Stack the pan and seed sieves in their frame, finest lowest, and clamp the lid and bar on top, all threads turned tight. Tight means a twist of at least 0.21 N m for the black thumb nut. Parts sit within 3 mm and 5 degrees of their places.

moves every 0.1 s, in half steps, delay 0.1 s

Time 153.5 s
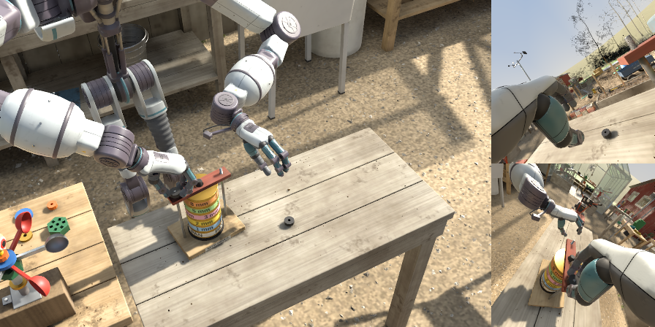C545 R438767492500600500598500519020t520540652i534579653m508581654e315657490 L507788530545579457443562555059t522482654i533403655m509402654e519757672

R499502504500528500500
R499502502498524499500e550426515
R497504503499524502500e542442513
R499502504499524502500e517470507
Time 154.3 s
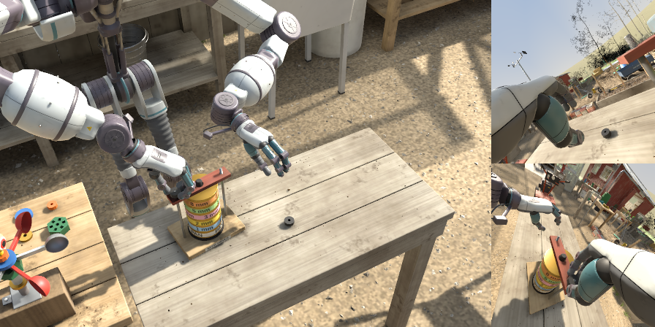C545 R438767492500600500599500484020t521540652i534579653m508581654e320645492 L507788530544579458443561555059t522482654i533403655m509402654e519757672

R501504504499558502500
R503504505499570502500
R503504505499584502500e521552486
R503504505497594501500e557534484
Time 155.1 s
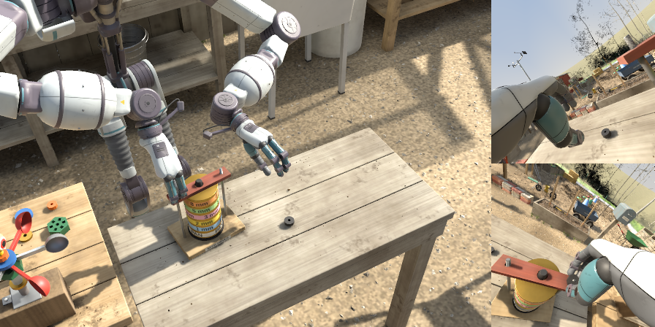C545 R439767493502600501518500402020t522540652i534579654m508581654e332668486 L507788530545579458443562555059t522482654i533403655m509402654e519757672

R506504500501598504500e613514501
R504504499501598504500e607510506
R505504497499600504500
R505502497499592504500t503519494i498491497m500490496e574530506
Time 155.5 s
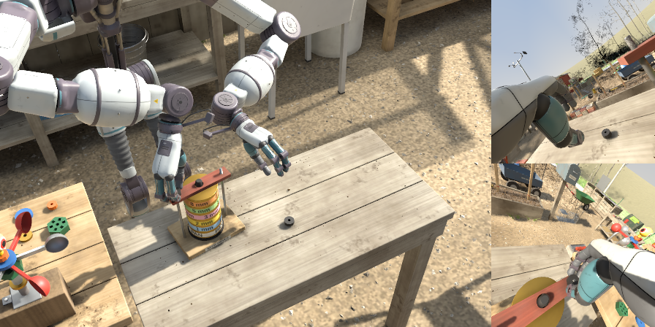C545 R440767492502600500449501414020t522540652i534579654m508581654e352671487 L507788530545579458443562554059t522482654i533403655m509402654e519757672

R505500497501568504500t500503499i500498499m500498499
R503498499501542503500t500499500i500501500m500501500
R502498501501520503500
R502492501t502500500i500501500
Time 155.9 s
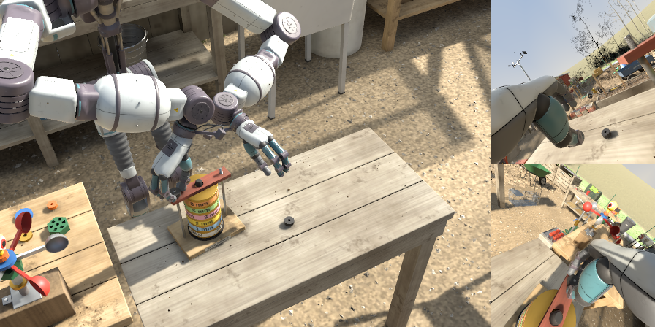C545 R440767492500600500423500436024t521538652i534581654m508584654e358674487 L507788530545579458443562555059t522482654i533403655m509402654e519757672

R502484501t501500500i500501500m500500499e505476504
R499478502500484500500t501496500i500504500m500503499e497462503
R499486504500446500500t500489501i500509501m500508500e473458500
R496498505502412501500t500488501i500510501m501509501e447464496
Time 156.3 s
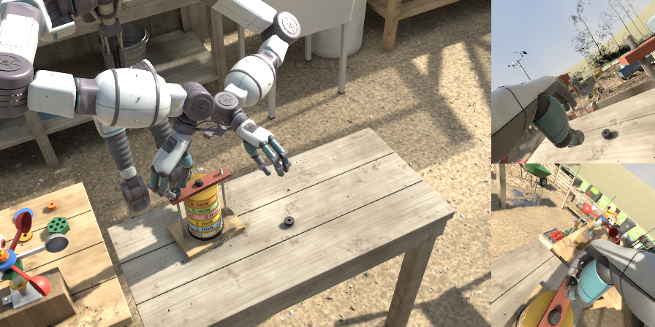C545 R441764492500600500434500425032t522534652i534585654m508587654e357668488 L507788530545579458443562555059t522482654i533403655m509402654e519757672

R494500505500398500500i499506501m501505501
R494498505501394498500e409470497
R492502504501394498500t500498500
R495498503501394496500e384480502
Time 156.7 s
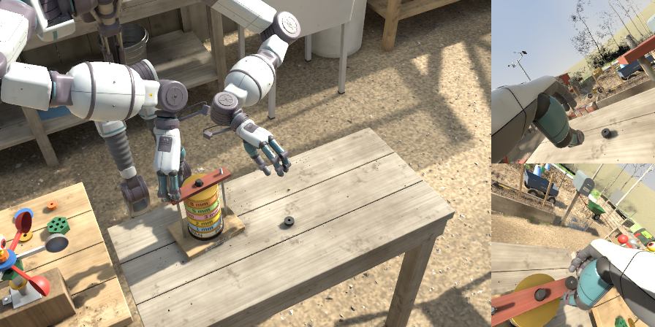C545 R440763493499600500501500400046t522525653i533591655m509592655e340662487 L507788530545579457443562554059t522482654i533403655m509402654e519757672

R493502502503394497500
R494500500503394497500e381490512
R494498498501396496500
R494496498501404496500e426476517
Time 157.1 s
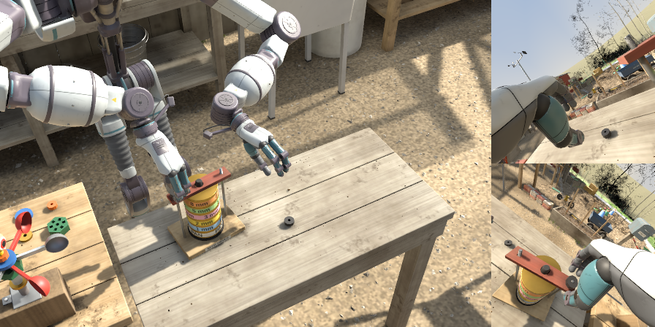C545 R439764493499600500569501428046t521525653i533591655m509592655e319659489 L507788530545579457443562554059t522482654i533403655m509402654e519757672

R494502498503418497500
R499500497503428497500e483454514
R501498498503436499500
R501498496501450498500
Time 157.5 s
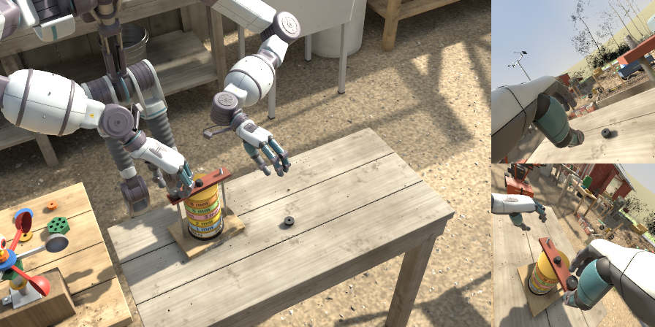C545 R438764493499600500597501474046t521525653i533591655m509592655e315650492 L507788530545579457443562554059t522482654i533403655m509402654e519757672

R499500497503464499500e542436513
R499500496503472499500
R502498494500474500500e512488502
R501500496500472500500
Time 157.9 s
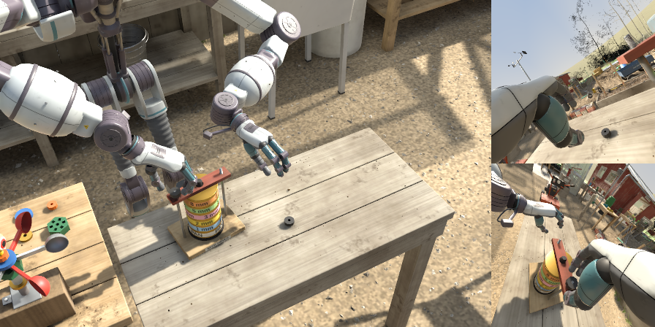C545 R438763492500600500600500497046t521525653i533591655m509592655e321641494 L507788530545579457443562554059t522482654i533403655m509402654e519757672

R498502499500472500500
R497500497501472498500
R499500497500466500500
R501502498500454500500
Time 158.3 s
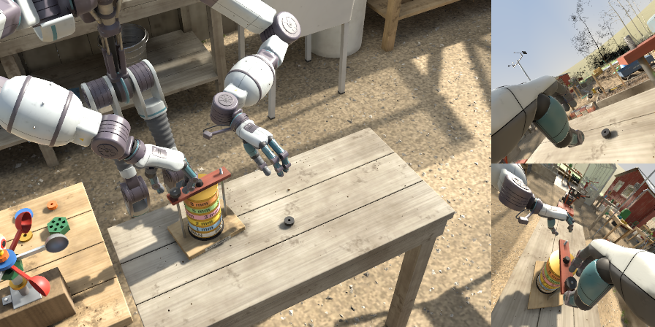C545 R438764492500600499598500518046t521525653i533591655m509592655e314656491 L507788530545579458443562555059t522482654i533403655m509402654e519757672

R501500498502444501500
R501500498503440499500e508572488
R501500496501428498500
R501502496500414500500e561548485
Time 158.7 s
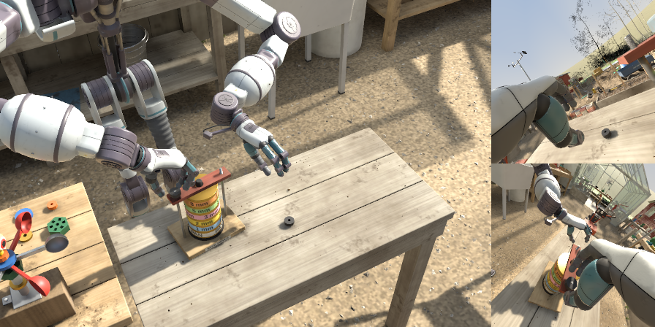C545 R438763492500600500581500558046t522525653i533591655m509592655e314671488 L507788530545579458443562555059t522482654i533403655m509402654e519757672

R503504497499402502500
R506502495499398502500e602524488
R508504496499396502500e614514491
R508500496499394502500e616504496
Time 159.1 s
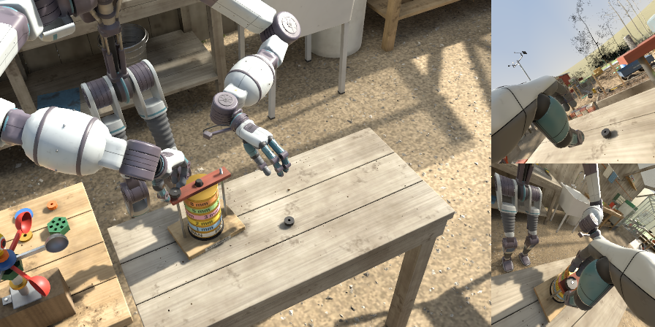C545 R438764491501600500532500595046t522525653i533591655m509592655e327677486 L507788530545579458443562555059t522482654i533403655m509402654e519757672

R504502499499394504500e615500502
R504500499497394503500e610486509
R506500500497394503500e603472513
R506500500497396503500e590472515
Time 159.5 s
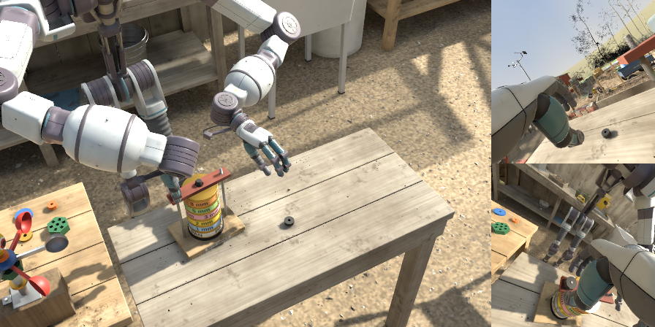C545 R439763491502600501458500591046t522525653i533591655m509592655e348678486 L507788530545579458443562554059t522482654i533403655m509402654e519757672

R504504499497424503500
hold
hold
R496502499497500501500
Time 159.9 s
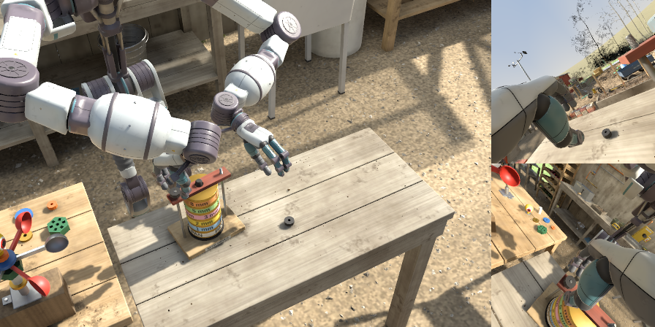C545 R440764491500600501424500565046t522525653i533591655m509592655e360675488 L507788530545579458443562555059t522482654i533403655m509402654e519757672

Ri500499500m500499500
R500504500t500503501i500495500m500496500
R498512499t500507501i500492500m500492500
R496516499t500510500i500489500m500490500
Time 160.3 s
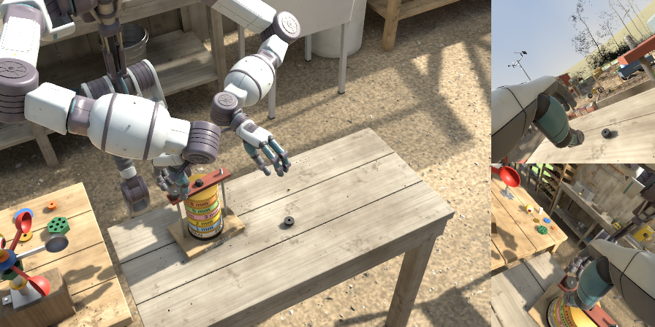C545 R439765491500600500424500565040t522527654i533587655m509588655e360675488 L507788530545579458443562555059t522482654i533403655m509402654e519757672

R497512497t500511500i500494500m500490500
R499508497t500505500i500494500m500495500
Rt500503500m500501500
R501504498500510500500t500507498i500495499m500494498
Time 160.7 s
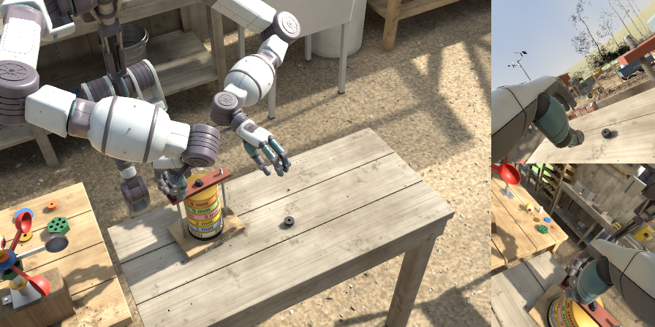C545 R439766491500600500424500565025t522535654i533579655m509582655e360676488 L507788530545579457443562554059t522482654i533403655m509402654e519757672

R501506498500526500500t502521493i499490496m500488495e489502496
R499506497500554500500t503529489i498485494m499483493
R496504499500580500500t503526491i498487496m499484494e446508492
R496504499500594500500t503528490i497486496m499483494
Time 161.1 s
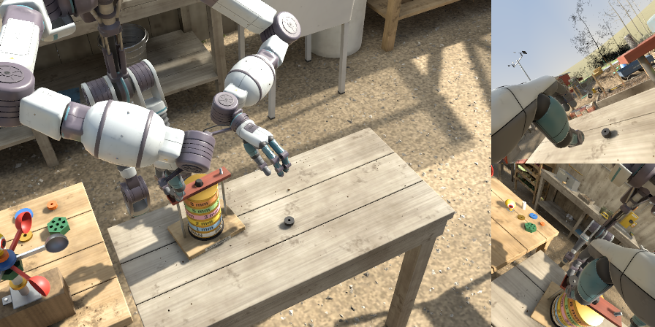C545 R439767491500600500451500587020t522539652i534577654m508582654e354677486 L507788530544579458443561555059t522482654i533403655m509402654e519757672

R496502499500598500500t503529489i497486495m499482493e413504492
R496504501500600500500t503527490i498486495
R496504499499602497500t503525491i498487496m500484494e394496497
R496504499499600497500t502524492i498489497m500485495
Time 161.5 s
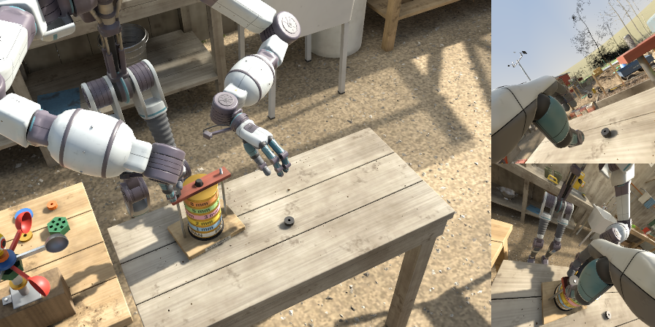C545 R438767491499600499519501598020t522539652i534577654m508581654e336677485 L507788530544579457443562555059t522482654i533403655m509402654e519757672

R496504501501600498500t502522492e397482508
R496504501501600498500t502521493m500486495
R496504499499598497500t502519494i499490497m500487496e418458515
R496504501499586497500
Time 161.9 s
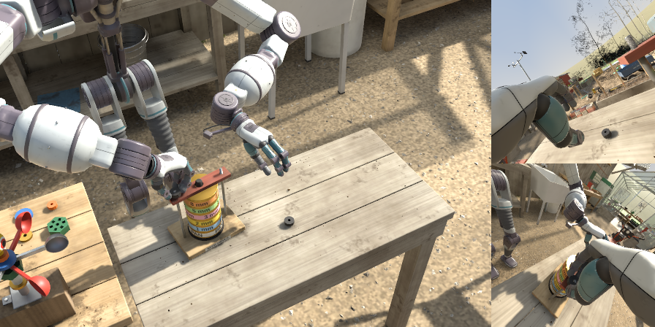C545 R438767492499600500578501563021t522538652i534577654m509582654e318672487 L507788530544579457443562555059t522482654i533403655m509402654e519757672

R496504501501572498500t501518495i498491497e464438514
R496504499501562498500t501517495m499487496
R498504499500556500500t502516495i498492497e521406515
R496504499500544500500m500488496
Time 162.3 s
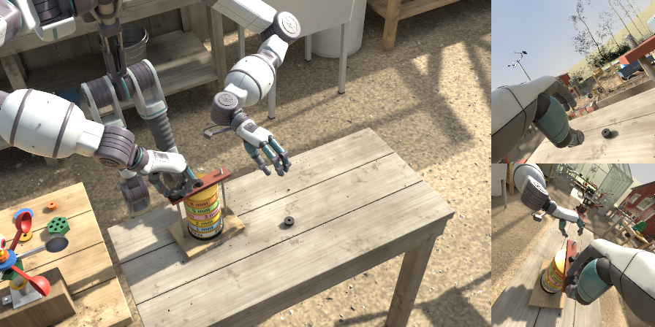C545 R438767492500600500597500525021t522538653i534577654m509582655e314662489 L507788530545579457443562554059t522482654i533403655m509402654e519757672

R496504499499532502500t502517495
R494504498499526502500t502520494i498489497m500486495e545424516
R494504500499526502500t502522493m499485495e531444514
R494504500499526502500e515478507
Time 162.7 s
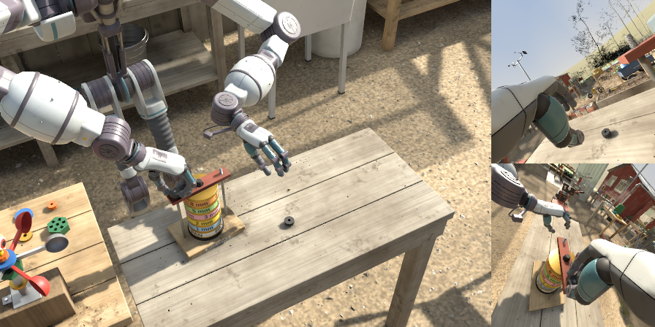C545 R438767492500600500600500500021t522538653i534577654m509582655e323643493 L507789530544579458443562555059t522482654i533403655m509402654e519757672

R495504503499524502500t501521493
R496506501499524502500t501519494m499486495e464548489
R496504501499532502500
R496506501499548502500t502518495i498491497m500486495
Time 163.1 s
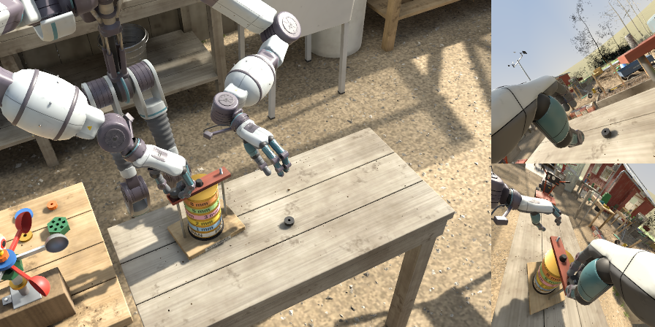C545 R438767493500600500598500481020t522539652i534577654m508582655e317650492 L507788530544579458443561555059t522482654i533403655m509402654e519757672

R496506501499560502500
R496504501500570500500t502517495e486564490
R497504503500582500500i499491497m500487495
R501506504499594502500e557534484
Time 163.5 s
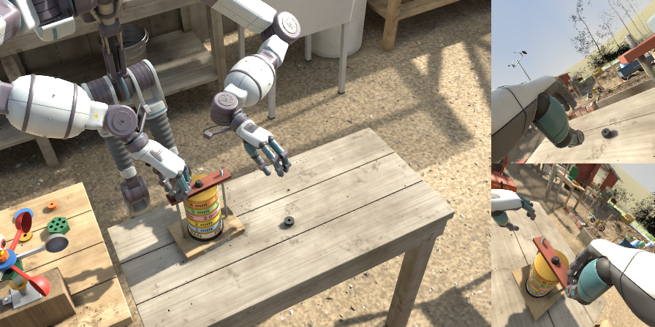C545 R438767492500600501578500437021t522538653i534577654m509582655e314663489 L507788530545579457443562554059t522482654i533403655m509402654e519757672

R501506503499600502500
R503506503499600504500e605516486
R503506503499600504500
R503504503499600504500t502519494i498491497m499486495e614516496
